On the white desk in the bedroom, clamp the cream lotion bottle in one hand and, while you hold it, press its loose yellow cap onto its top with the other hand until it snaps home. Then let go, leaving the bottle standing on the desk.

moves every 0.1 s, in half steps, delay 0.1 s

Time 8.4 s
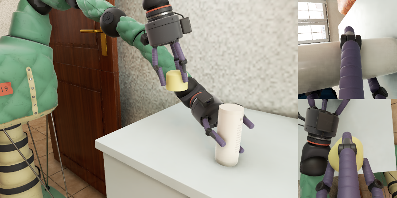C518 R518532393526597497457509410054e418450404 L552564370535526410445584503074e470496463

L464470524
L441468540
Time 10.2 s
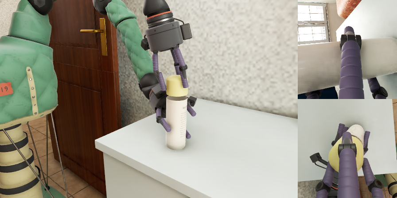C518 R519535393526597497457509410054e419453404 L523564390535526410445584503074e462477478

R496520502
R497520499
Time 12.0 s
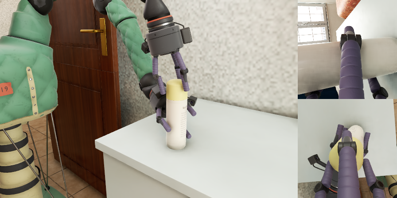C518 R519537393526597497457509410074e419453404 L523564390534526410446584504087e462477478

hold
R496498502
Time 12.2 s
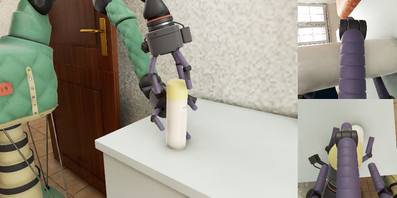C518 R519537393526597497457509410084e419454404 L523564390534526410446584503102e462477478

hold
R489480500500500500506 L492490516
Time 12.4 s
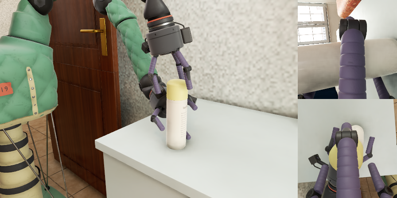C518 R519537393526597497457509410084e419454404 L523564390534526410445584503102e462477478

R483454501 L481482547
R474424505500500500512 L470470578
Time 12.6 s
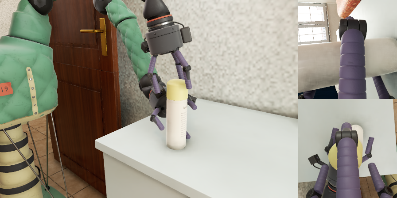C518 R518535393526597497457509410085e418451404 L522563393534526410446584503102e462475480

R466406506 L462462596
R458402509500500500509 L458456602
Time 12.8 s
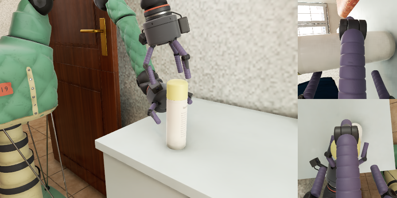C518 R516527393526597497457509410096e415444403 L520560401535526410446584503102e461470486

R451404508 L458452600
R456424508 L465456582
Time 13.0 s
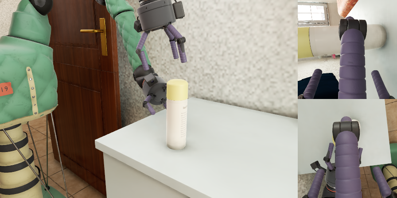C518 R512519394526596497457509410102e411436403 L516557410535526410446584503102e459465492

R472452505 L477470549
hold
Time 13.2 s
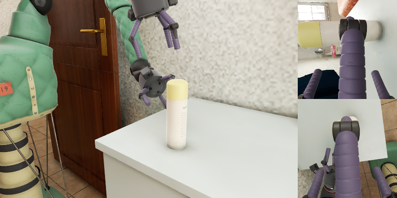C518 R509513395526596497457509410102e409431402 L513553416535526410446584503102e458461495

hold
R497496499
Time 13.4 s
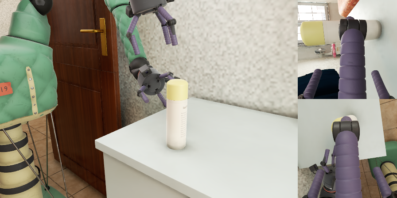C518 R509513395526597497457509410102e409431403 L514554416534526410445584503102e458461496

hold
hold
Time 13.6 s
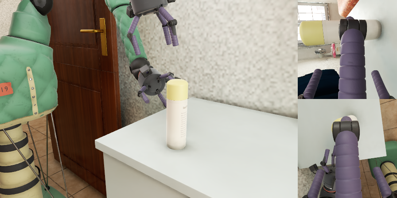C518 R509513395526597497457509410102e408431403 L514553416534526410445584503102e458461496

hold
hold
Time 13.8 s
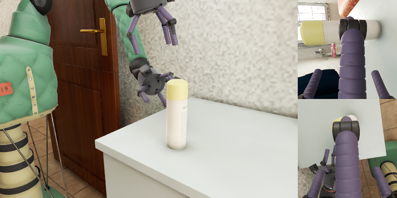C518 R509513395526597497457509410102e408430403 L513553416534526410446584503102e458461496

hold
hold
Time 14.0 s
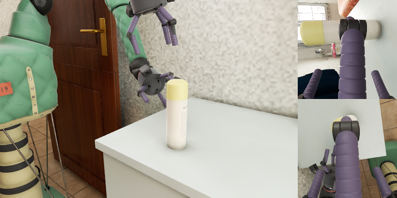C518 R509513395526597497457509410102e408431403 L514553416534526410446584503102e458461496

hold
hold
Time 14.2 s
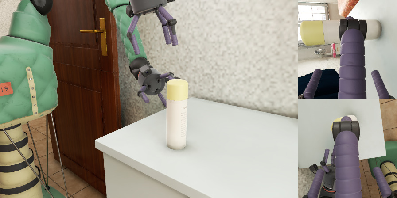C518 R509513395526597497457509410102e408431403 L514553416534526410446584503102e458461496

hold
hold
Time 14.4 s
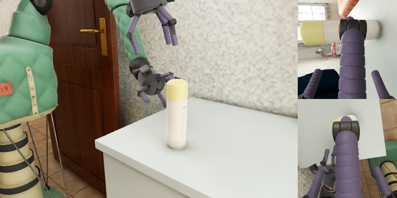C518 R509513395526597497457509410102e408431403 L514553416534526410446584503102e458461496

done
